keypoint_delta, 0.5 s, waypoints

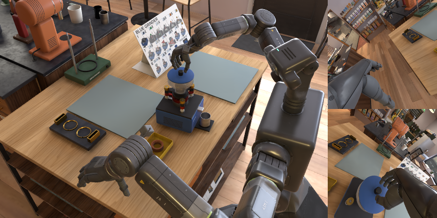R 57 830 1164, 1 100 -1, -78 1 63, 33, tips 16 23 124, 21 71 125, 3 71 124, -13 71 122, -28 73 110. L -169 734 496, 0 100 0, 90 0 -44, 96, tips 15 12 123, 21 -106 124, 4 -106 125, -13 -107 122, -28 -104 102. Base. Camera 1142, -2 68 73, 100 2 0

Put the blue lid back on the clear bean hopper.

R549438476503500500496499505t499499501i500501500m501500501r500501500l501501500 L500500500 B500500500
